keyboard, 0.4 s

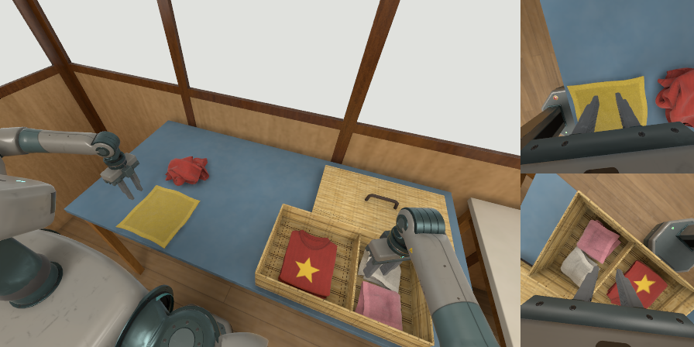R 344 695 270, 0 100 0, -99 0 -14, 41. L -522 775 628, 0 100 0, 38 0 93, 40. Base. Camera 1658, 1 72 69, 100 -1 0

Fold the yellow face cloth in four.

R> a22 w9 q3
